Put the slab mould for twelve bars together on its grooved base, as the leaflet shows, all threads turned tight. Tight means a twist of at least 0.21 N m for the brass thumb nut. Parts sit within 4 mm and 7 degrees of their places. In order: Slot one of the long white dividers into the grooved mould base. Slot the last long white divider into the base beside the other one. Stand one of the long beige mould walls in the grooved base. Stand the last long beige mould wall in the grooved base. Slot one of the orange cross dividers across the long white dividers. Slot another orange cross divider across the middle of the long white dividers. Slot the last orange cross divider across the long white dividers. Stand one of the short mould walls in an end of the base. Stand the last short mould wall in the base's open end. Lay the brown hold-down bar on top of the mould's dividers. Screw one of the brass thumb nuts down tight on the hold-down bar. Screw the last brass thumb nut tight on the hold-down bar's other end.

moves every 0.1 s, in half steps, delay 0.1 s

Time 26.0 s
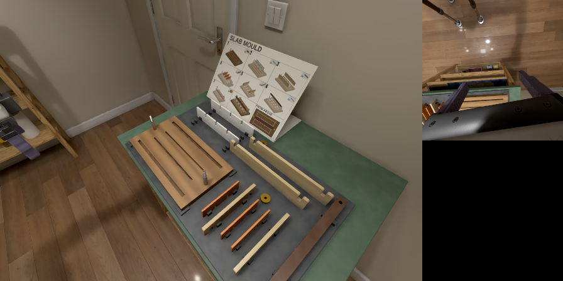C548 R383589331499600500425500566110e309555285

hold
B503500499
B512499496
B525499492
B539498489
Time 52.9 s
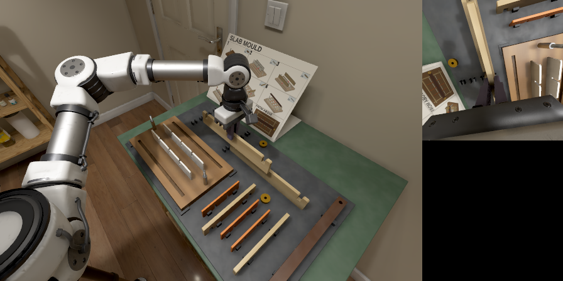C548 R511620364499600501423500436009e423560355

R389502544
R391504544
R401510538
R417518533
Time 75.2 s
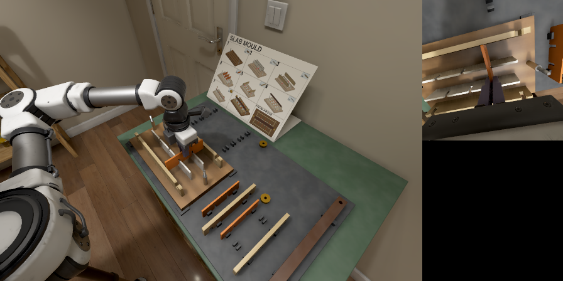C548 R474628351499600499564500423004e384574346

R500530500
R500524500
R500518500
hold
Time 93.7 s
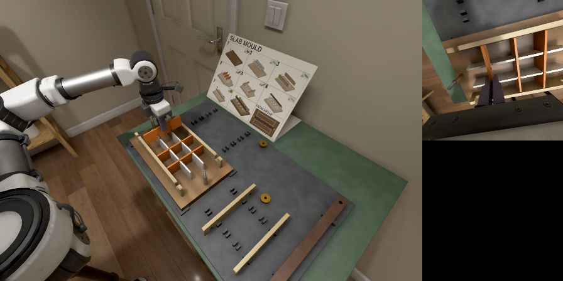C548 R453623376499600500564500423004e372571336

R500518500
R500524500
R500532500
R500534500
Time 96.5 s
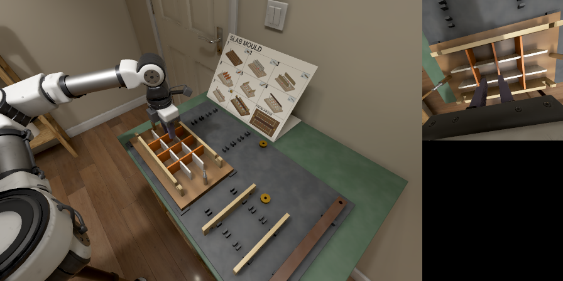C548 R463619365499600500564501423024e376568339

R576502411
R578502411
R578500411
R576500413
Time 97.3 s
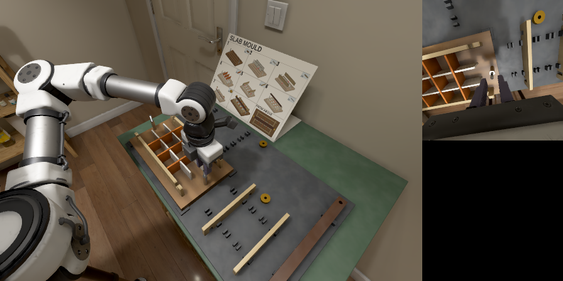C548 R491619331499600500564501424024e405559351

R576500413e620516522
R576502413e622520516
R578502413e622504502
R576502413
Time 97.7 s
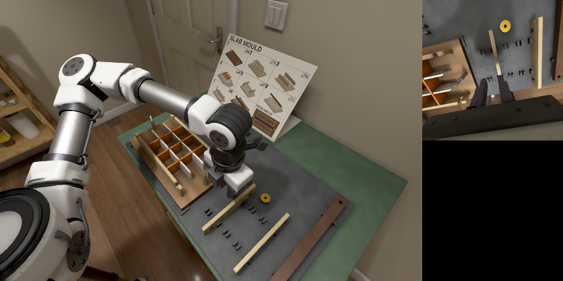C548 R509620311499600500564501424024e429559355

R576502411
R569514419
R557530435
R539542457
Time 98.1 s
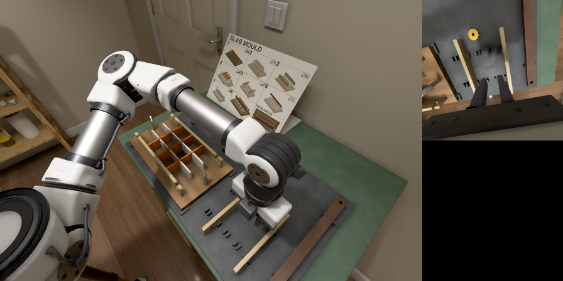C548 R523621294499600501564501424024e453556351

R520544476
R508536490
R504526496
R502518498
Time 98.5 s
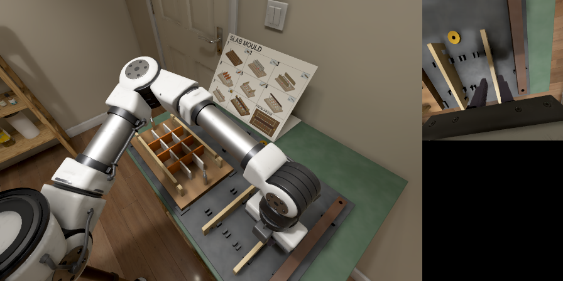C548 R529629288499600501564501424024e462559348

R500512500
R500508500
hold
hold
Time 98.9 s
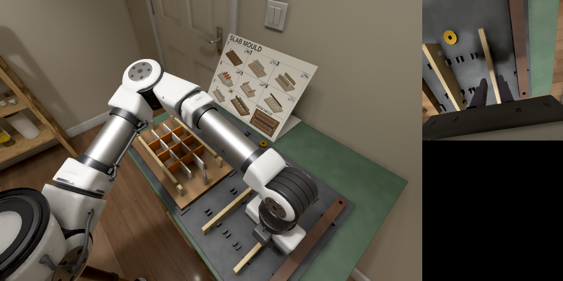C548 R529632287500600501564501424024e463560349

hold
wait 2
R500510500
R500522500
R500532500
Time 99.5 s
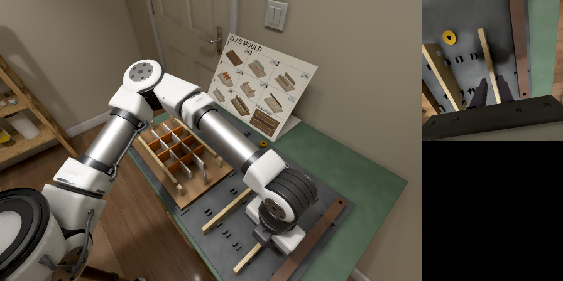C548 R529632287500600501564501424024e463561349

R500534500e506522504
R500530500
R500522500
R500512500
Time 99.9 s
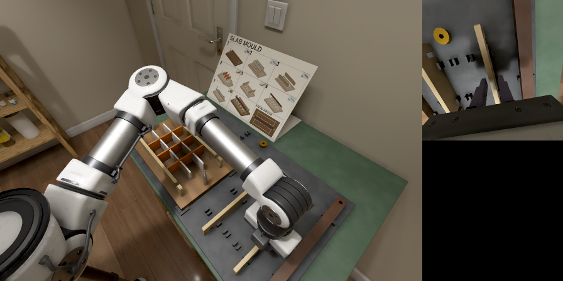C548 R529639287500600501564501423024e464564349

hold
hold
R500500502500500500476
hold
hold
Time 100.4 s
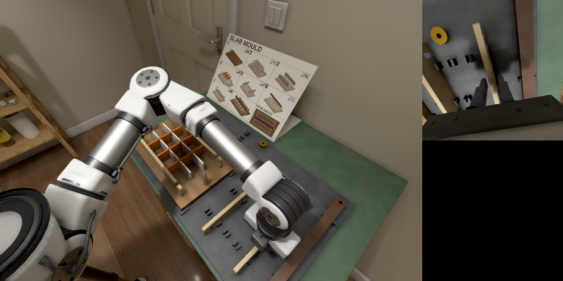C548 R529640287500600501564501423024e465565349

hold
hold
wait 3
R500482500
R500460500
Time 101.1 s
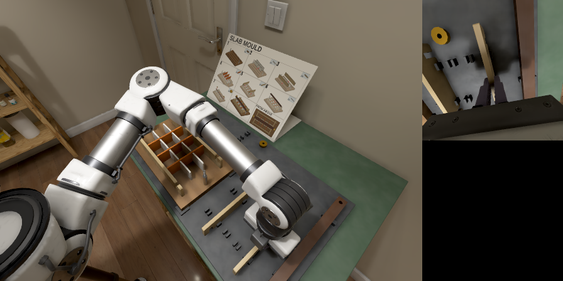C548 R529640287500600501564501423009e464565349

R494432508
R484416518
R463416541
R447430561
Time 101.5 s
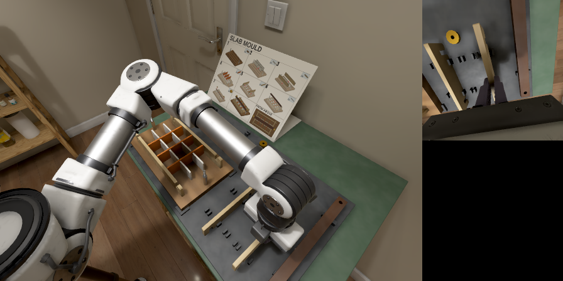C548 R528629289500600501564501424009e460559349

R433452577
R427468583
R422476587
R422476587e382520510
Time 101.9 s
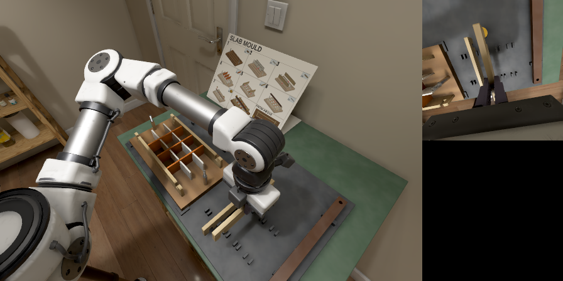C548 R517618301500600500564500424009e439556353

R422476587e384522502
R424478587
R424480589
R426484587
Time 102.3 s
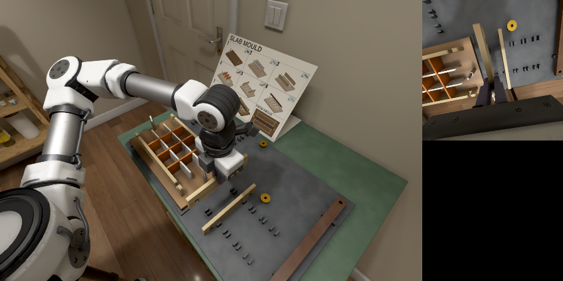C548 R500613321500600500564500423009e416560354

R435504575
R449524559
R467540535
R486540518
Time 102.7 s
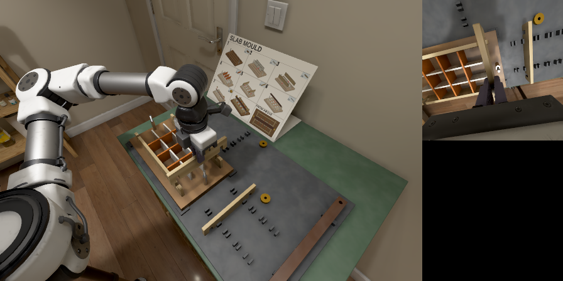C548 R487613336500600500564500424009e398565351

R496532506
R500522502
R500516500
R500510500
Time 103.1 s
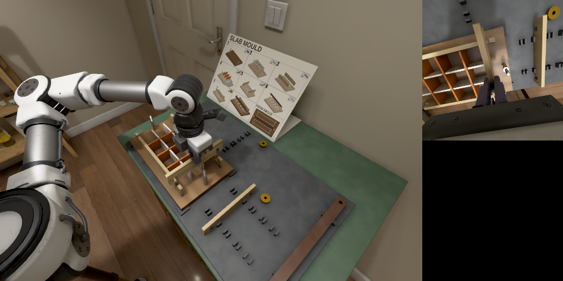C548 R485620338499600500564500423009e395569350

R500506500
hold
hold
hold
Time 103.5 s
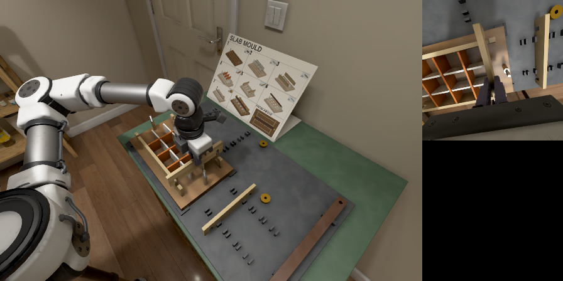C548 R485621338499600500564500423009e395570351

hold
R500506498
R502512498500500502500
R502516498
R502514500
R500518500
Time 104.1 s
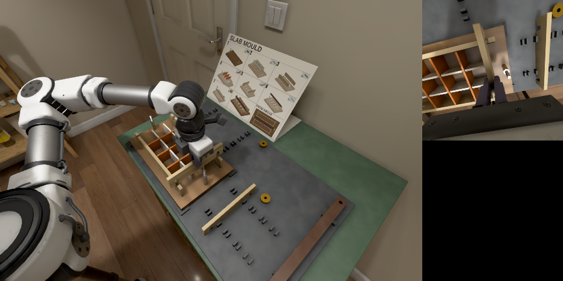C548 R485623338498600500564501423009e396570351

R500524500
R500530500
R500534500
R500532500
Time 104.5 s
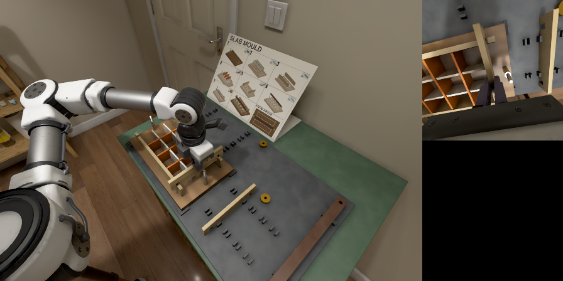C548 R485628338498600500564501423009e396572351

R500528500
R500522500
R500516500
R500510500
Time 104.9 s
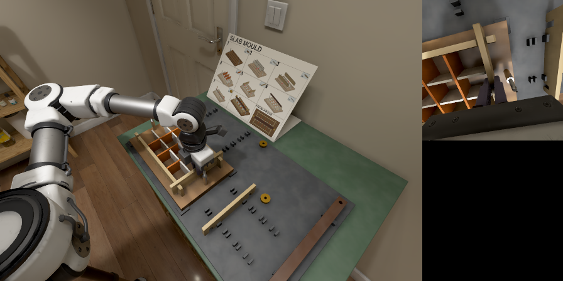C548 R485634338498600500564501423009e396575352

hold
hold
R500502500500500500511
hold
hold
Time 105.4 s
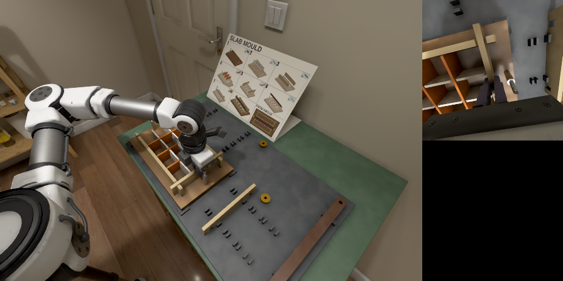C548 R485635338499600500564501423009e396575352

hold
R500498500
R500482500
R500464500500500500504
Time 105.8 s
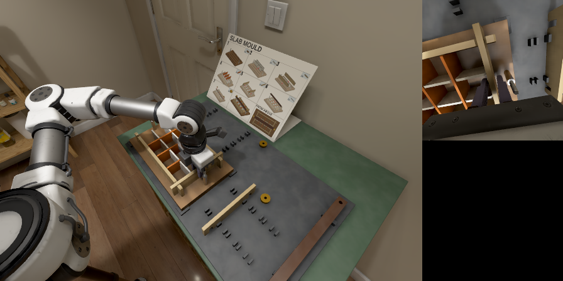C548 R485635338499600500564501423020e396575352

R498436500
R502420496e504468496
R520424476
R541444455
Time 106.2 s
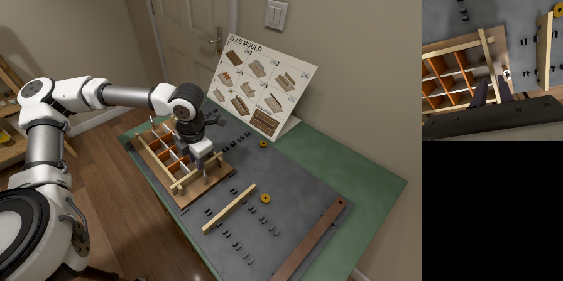C548 R486622337499600500564501424024e396570351

R559476433
R569500421
R575518415
R573524419
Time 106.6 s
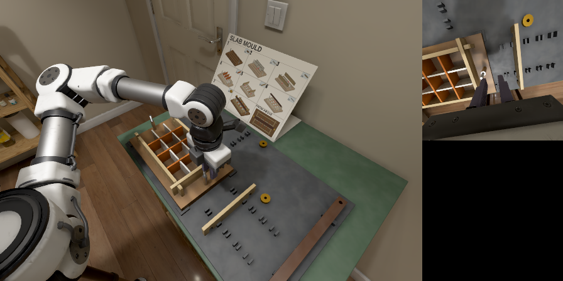C548 R496617326499600500564501424024e410564354

R559536435
R543546453498500498500
R524548472
R512540486e520524506
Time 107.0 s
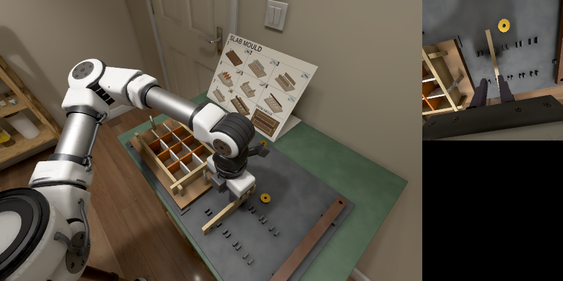C548 R508625312499600500564501423024e428562356

R504528494
R502520498
R502514500
R502510500
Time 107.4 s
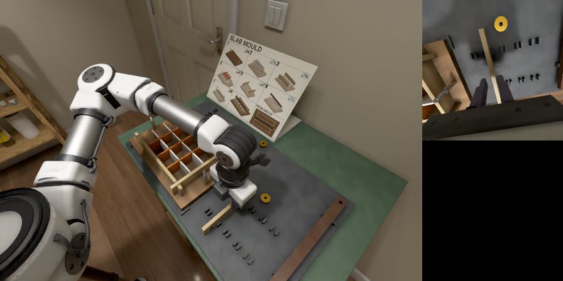C548 R509631310499600500564500423024e431566357

R500506500
hold
hold
hold
hold
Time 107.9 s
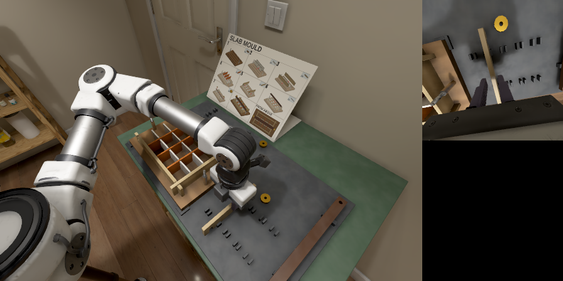C548 R509632310499600500564500423024e432567357

R500510500
R500520500
R500532498
R500534500
R500530500
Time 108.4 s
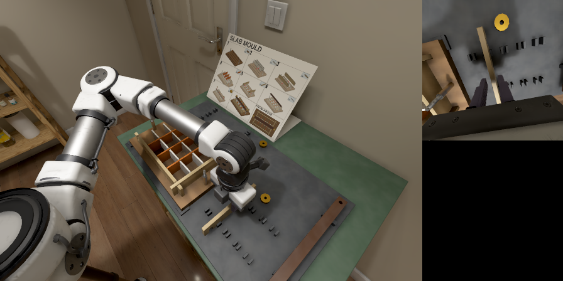C548 R510635310499600500564500423024e432568357

R502522500
R500512500
R500504500
hold
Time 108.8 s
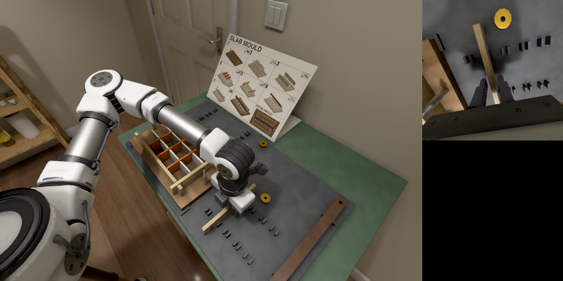C548 R510640310499600500564500423024e433570358

R500500500500500500476
hold
hold
hold
hold
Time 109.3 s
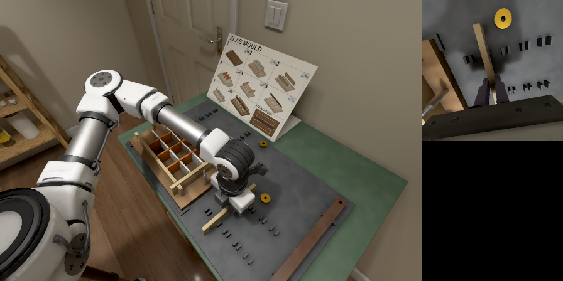C548 R510640310499600500564500423009e433570358

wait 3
R500482500
R500462500
R498434500
R496414504
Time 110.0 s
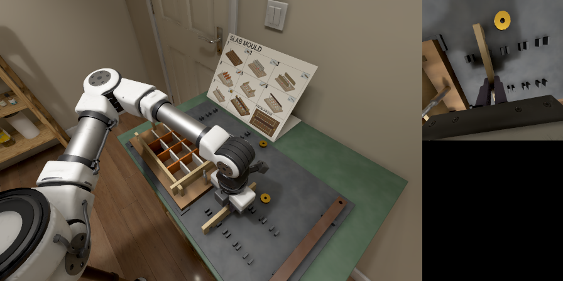C548 R510637310499600500564500423009e432568357

R486402516
R473406532e450472491
R451430555
R437458573
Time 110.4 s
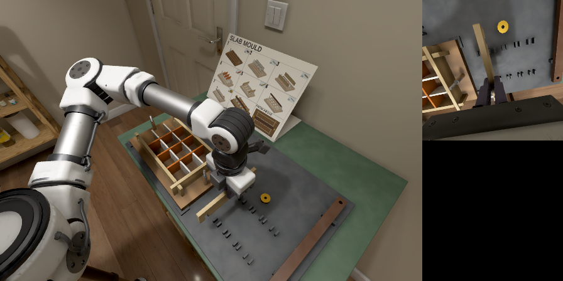C548 R507619313500600500564500423009e426561355

R427480585
R424488587
R424492587
R426494587
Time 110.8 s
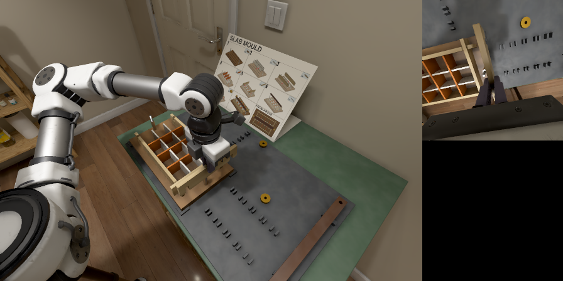C548 R493613329500600499564500423009e406564353

R426494587
R427494585e423490459
R425492585e429486457
R424492587e439494461
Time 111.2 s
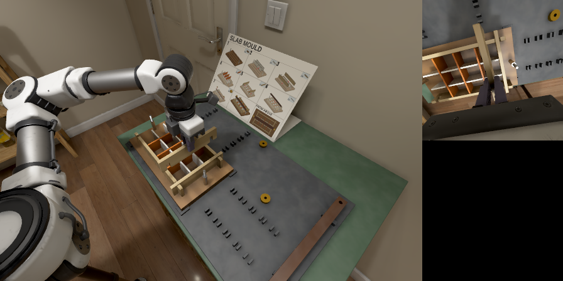C548 R479611347499600499564500423009e389567347

R424492587e450514471
R426494587e457494467
R426492587e463480465
R424492587e471482469
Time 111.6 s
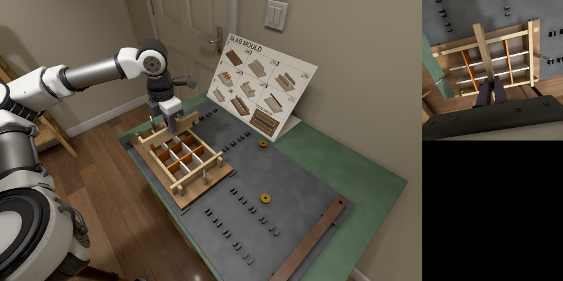C548 R464610364499600499564499423009e378567340

R426496587
R429504583
R441522569
R455540551
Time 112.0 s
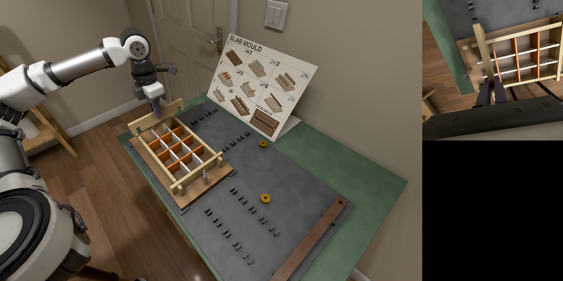C548 R449609382499600499564500424009e372566335

R475546530
R490540514
R498528504
R500522500
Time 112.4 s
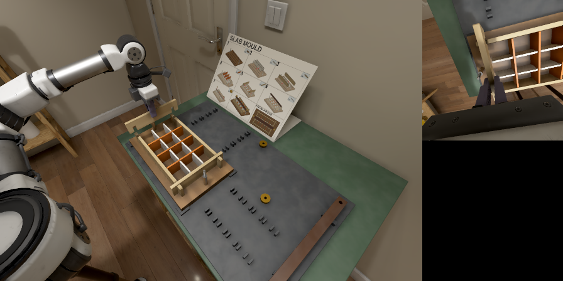C548 R442617389499600499564500423009e371570335

R500514500
R500510500
hold
hold
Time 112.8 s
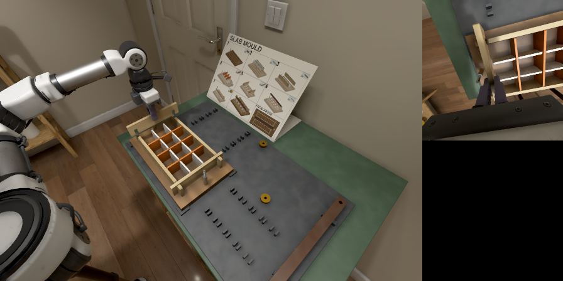C548 R442621389499600499564500423009e370572335

hold
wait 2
R500508500
R500514500500500502500
R500518500
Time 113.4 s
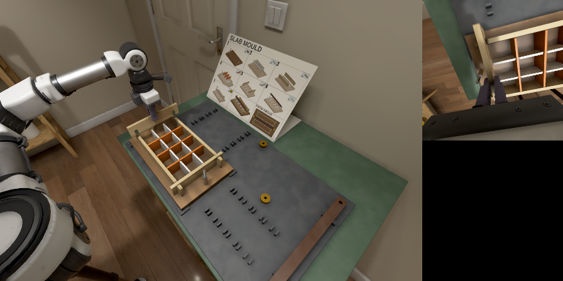C548 R442622389499600499564500423009e370572335

R500516500
R500518500
R500524500
R500530500
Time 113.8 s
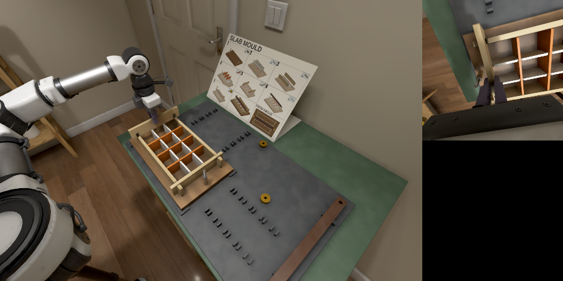C548 R442626389498600499564501423009e370574335

R500534500
R500532500
R500530500
R500524500
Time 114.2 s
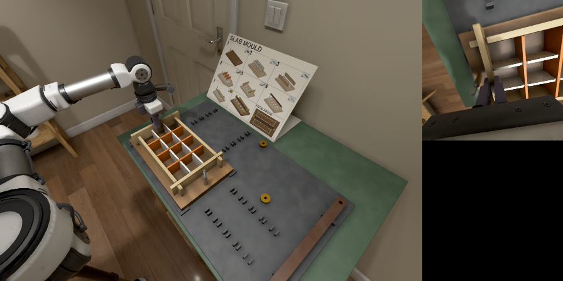C548 R442632389498600499564501423009e370577336

R500516500
R500508500
hold
hold
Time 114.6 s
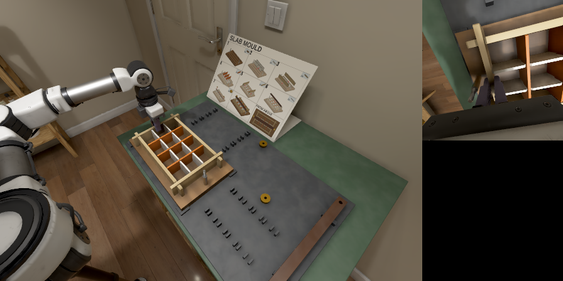C548 R442635389498600499564501423009e370578336

R500502500500500500511
hold
hold
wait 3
R500490500
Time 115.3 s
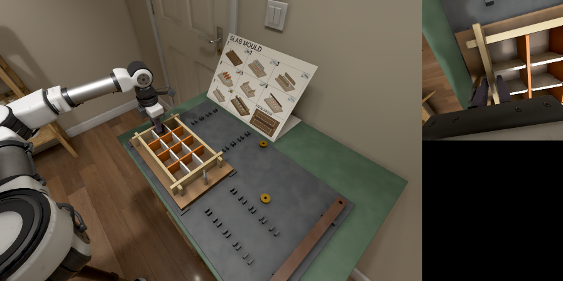C548 R442635389498600499564501423020e370578336

R500474500
R500446500500500500522
R500418500
R514414486
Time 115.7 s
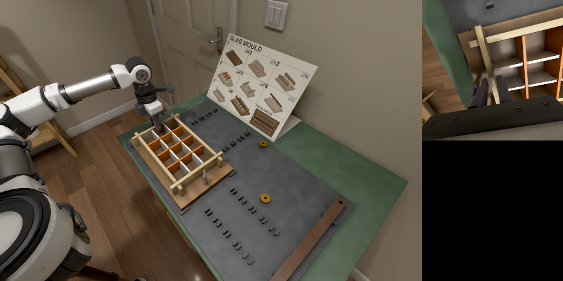C548 R442630389498600499564501423020e370576336

R541434463
R567468441
R583494427
R587510424e534496527
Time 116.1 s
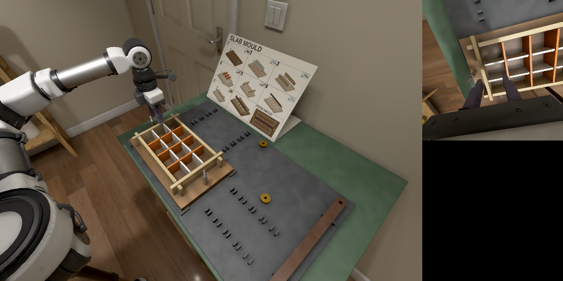C548 R449617383498600500564501423042e373568336

R589514422e539500531
R589514422
R589514422
R589514422
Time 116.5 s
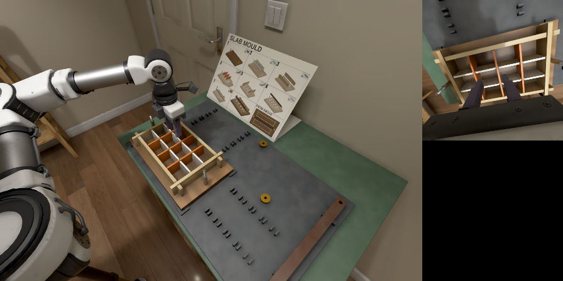C548 R467619367498600500564501423042e381567342

R589514422
R589512422
R589512422
R589512422500500498500e591494532
